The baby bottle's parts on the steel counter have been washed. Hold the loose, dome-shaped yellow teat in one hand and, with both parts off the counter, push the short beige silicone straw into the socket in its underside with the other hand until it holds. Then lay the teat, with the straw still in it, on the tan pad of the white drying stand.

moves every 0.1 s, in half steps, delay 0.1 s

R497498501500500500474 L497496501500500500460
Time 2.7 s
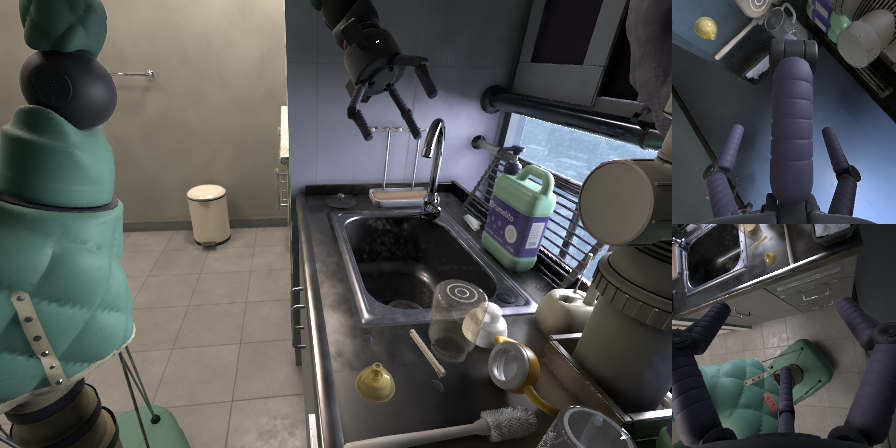C526 R434516279567568531539503408102e326431297 L525521375537565434593470522102e431430411

R508506509496496501500 L496500499500500500460
R526520523491490501500 L496506499500502500460
R550538541485484502500 L494512498
R571554556479478502500 L494516498501502498500
R583564564474474502500 L494520498501502498460
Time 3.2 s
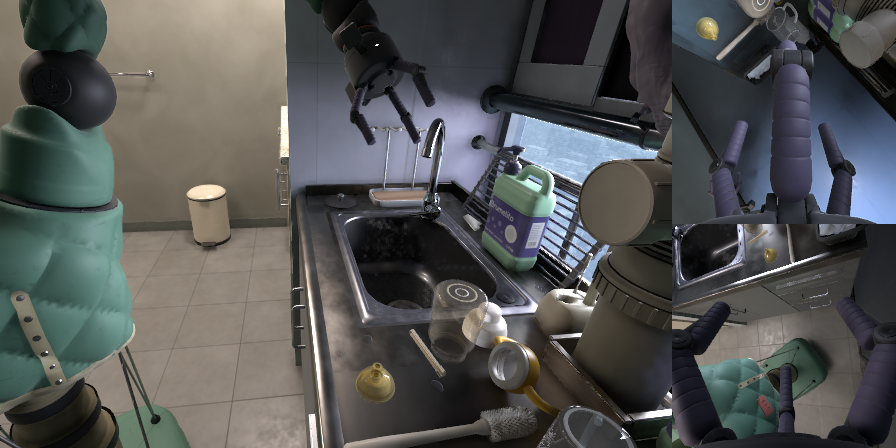C526 R439520283564570531544499410102e330432295 L525522374537565434593470521085e432431411

R587568569472470504500 L492522498503504499460
R589570570472470504500 L490526497502504501477
R591570572472470504500 L490526497
R591570572472470502500 L491528495501504498500
R591570570472470502500 L491530495501504498500
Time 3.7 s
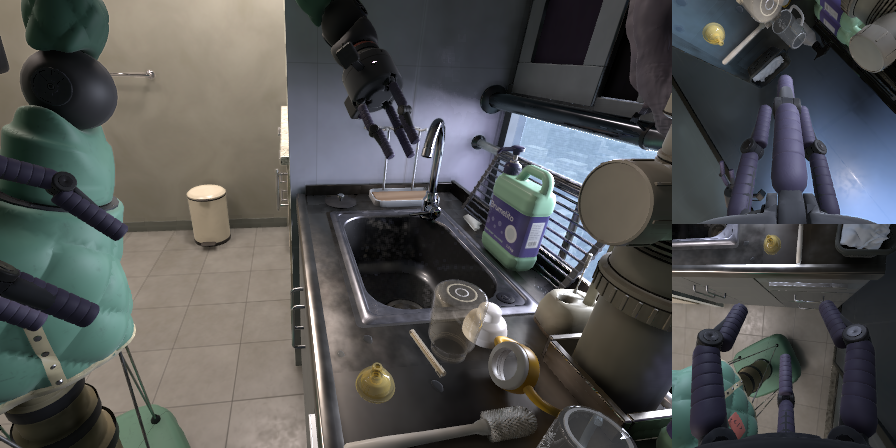C526 R458535298555578529563484424076e352437294 L524528374535566434593469519033e434432411

R589570570472470502500 L491530495
R591570570472470504500 L490528497500504500500
R591570570470470503500 L490524497
R591570570470470503500 L492522498503504499500
R591570570470470501500 L492518498
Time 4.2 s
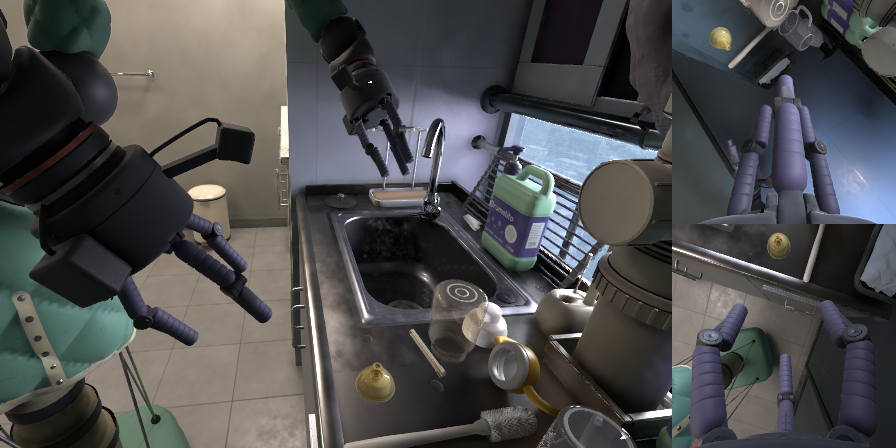C526 R478551312547585524578473444076e376445299 L523535373534566433593468516033e438435411

R592570568472470502500 L492514498
R590572568472470504500 L492512498500502500500
R589574565470470503500 L494510498500502500500
R588576561468468503500 L496506499
R583580557468466503500 L496502499
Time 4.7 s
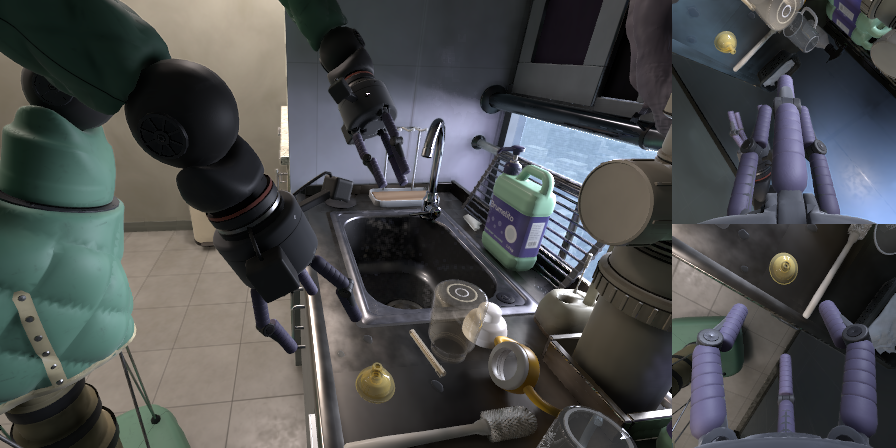C526 R497566326539591515589466469076e398460311 L522539372533566433594468515033e439436412

R572578545468466503500
R557576532468468503500
R543566518472472502500
R527552506477478501500
R515532500485484502500
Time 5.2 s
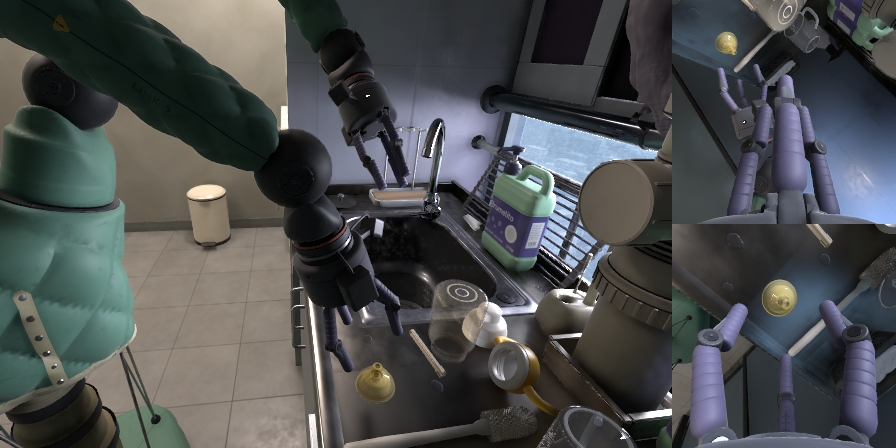C526 R511583334535594503594465498076e413480323 L522539372533566433594468514033e440436412

R504516499
hold
hold
hold
R498496499
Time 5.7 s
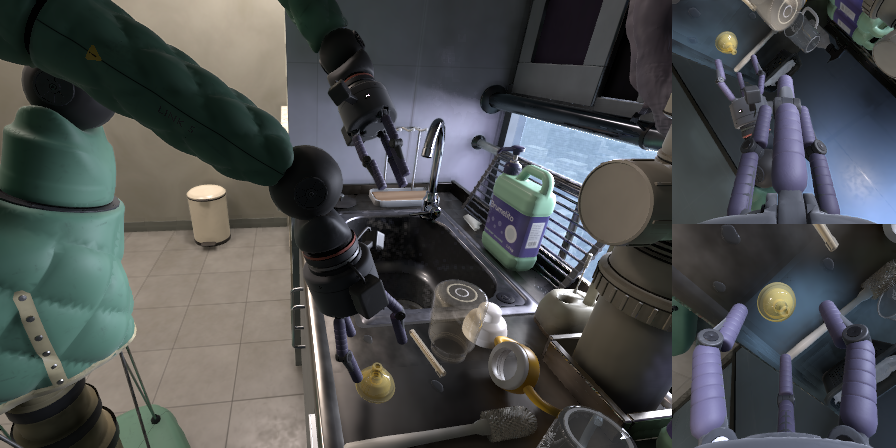C526 R512586334534594500594466505076e416485325 L522539372533566433594468514033e440436412

hold
hold
R496492501 L496494501
L494492500
hold
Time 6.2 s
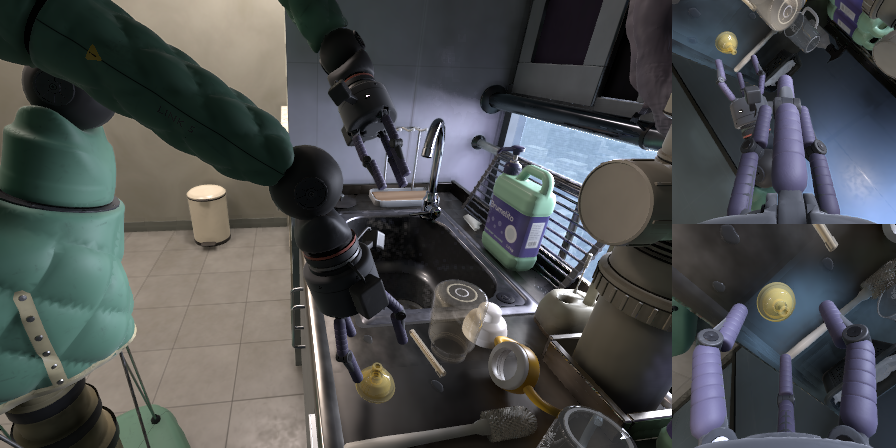C526 R512586334534594500594466505076e416485325 L522539372533566433594468514033e440436412

hold
R496496499
hold
hold
R503514499500500506488
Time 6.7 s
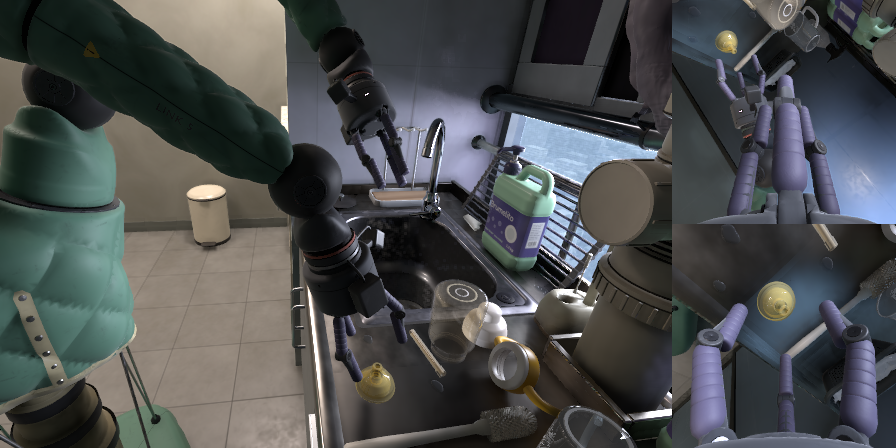C526 R512586334534594500594466505076e415485325 L522539372533566433594468514033e439436411

R509534499500500515500
R511552497499500523500
R511558497499500525500
R507554498499500523500
R501546498498500518500
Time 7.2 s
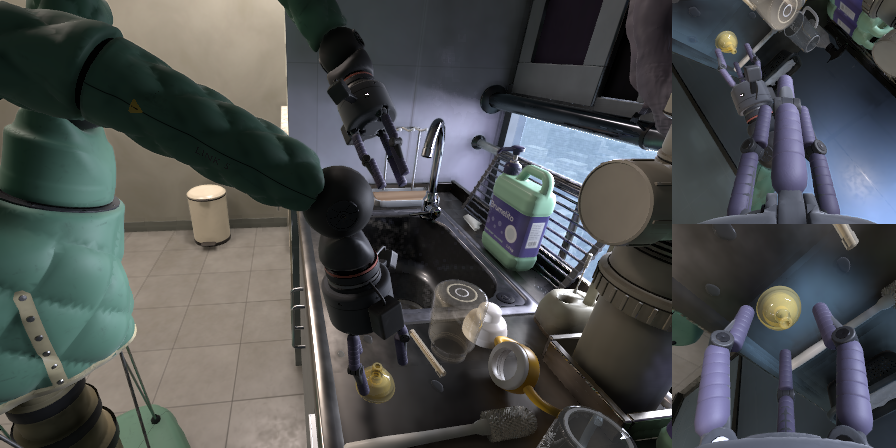C526 R515594334522598500597478505064e420498327 L522539372533566433594468514033e439436411

R492536500500500515500 L496496501
R484524499500500513500
R475512499501500511500
R469502499501500511500
R463496499498500512500
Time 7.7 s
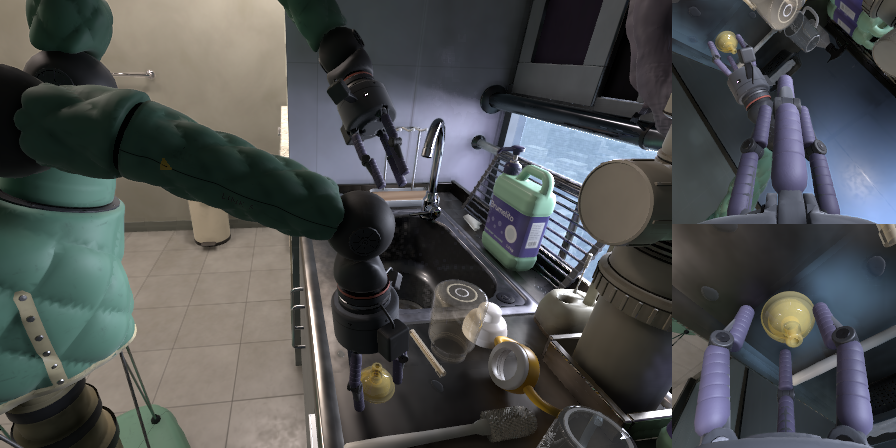C526 R513601333511599500599489505064e422514330 L522539372533566433594468514033e439436411

R463498499498500512500
R471498499
R481500500500500506500
hold
R492500500
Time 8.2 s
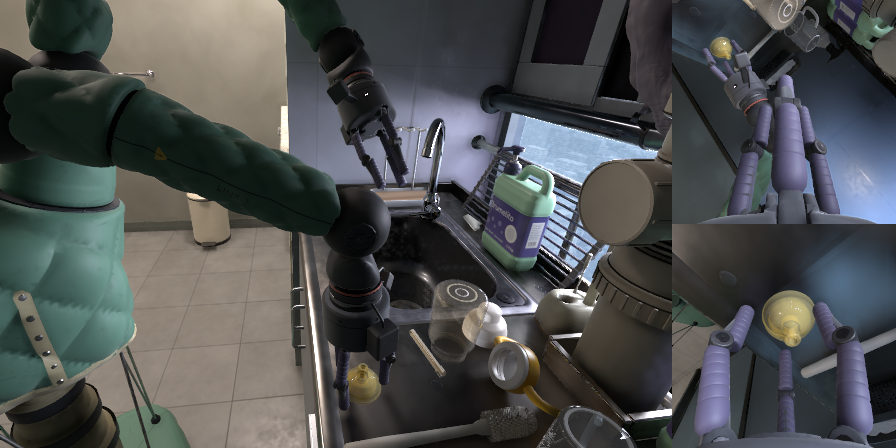C526 R509600333506600500600495505064e422510329 L522539372533566433594468514033e439436411

hold
hold
hold
R502502501500500500500
R510504501
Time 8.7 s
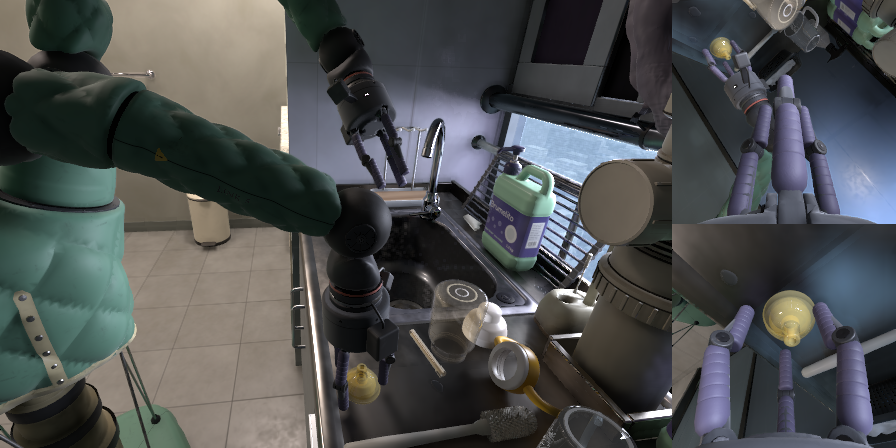C526 R509600333505600500600495505064e422511329 L522539372533566433594468514033e439436411

R511504499
R506500500
hold
hold
hold
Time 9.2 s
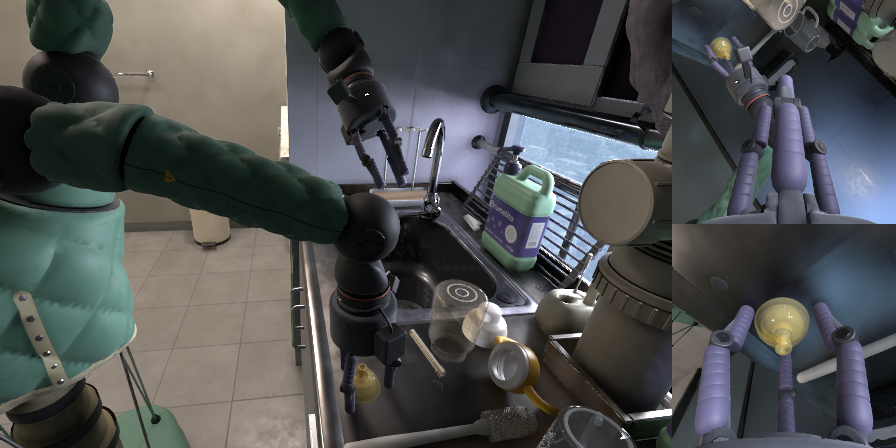C526 R511602333505600500600495505064e423519331 L522539372533566433594468514033e439436411

R496496501501500498485
hold
hold
hold
hold
